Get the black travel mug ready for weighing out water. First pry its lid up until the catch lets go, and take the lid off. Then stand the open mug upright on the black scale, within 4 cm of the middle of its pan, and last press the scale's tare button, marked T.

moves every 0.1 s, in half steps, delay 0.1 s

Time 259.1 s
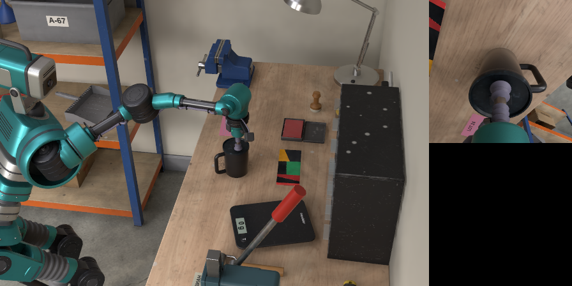C537 R505783615500600500417500444000e434747628

hold
R500500500
hold
hold
R500496500
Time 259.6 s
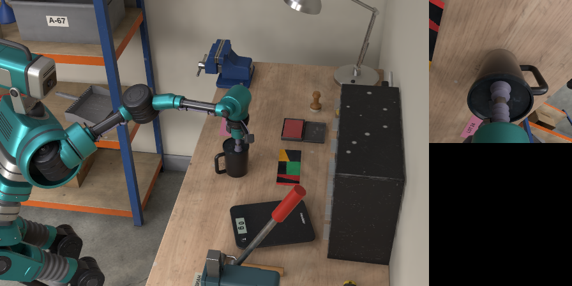C537 R505784616500600500417500444000e434747628

R500494500
R500490500
R500484500
R500480500
R500478500
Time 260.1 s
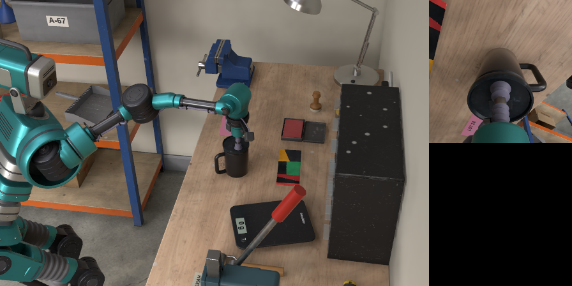C537 R505782616500600500417500444000e434746627

R500478500
R500480500
R500488500
hold
hold
